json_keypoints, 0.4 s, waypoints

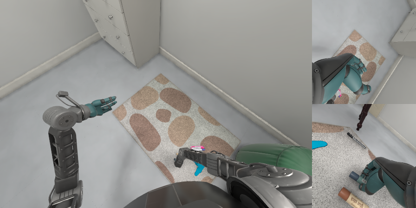R 13 -181 25, 6 -5 -100, -79 60 -8, 14, tips 15 33 124, 24 62 124, 5 62 125, -10 41 59. L 480 144 662, 33 -91 -25, -18 -32 93, 44, tips 15 -18 125, 24 -76 125, 6 -76 125, -10 -40 66. Base. Head -15 69. Camera 213 -14 1159, 35 -9 -93, -26 -97 0
{"right": {"points": [6.4, -175.5, 144.3, 26.8, -191.3, 25.9, 0.0, -171.0, 23.4], "thumb": [15.5, 33.1, 123.6], "index": [23.7, 62.0, 124.4], "middle": [5.3, 61.6, 124.6], "ring": [-10.1, 40.7, 59.5]}, "left": {"points": [440.1, 253.3, 691.8, 474.0, 133.9, 691.4, 485.4, 154.3, 632.2], "thumb": [14.9, -17.6, 124.5], "index": [23.6, -76.1, 125.3], "middle": [6.3, -76.3, 125.4], "ring": [-10.1, -40.3, 66.1]}, "base": [0.0, 0.0, 0.000], "head": [-0.263, 1.200]}

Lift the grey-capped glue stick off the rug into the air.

{"right": {"points": [9.0, -175.1, 169.1, 26.2, -188.5, 50.7, 10.3, -176.5, 48.7], "thumb": [19.5, 65.5, 108.9], "index": [21.3, 45.5, 119.1], "middle": [5.2, 46.8, 117.4], "ring": [-10.1, 41.7, 56.5]}, "left": {"points": [440.5, 252.8, 692.7, 474.4, 133.3, 692.5, 485.9, 153.7, 633.1], "thumb": [15.1, -17.4, 124.5], "index": [23.7, -76.5, 125.4], "middle": [6.5, -76.5, 125.2], "ring": [-10.3, -40.3, 66.3]}, "base": [0.1, 0.0, 0.000]}
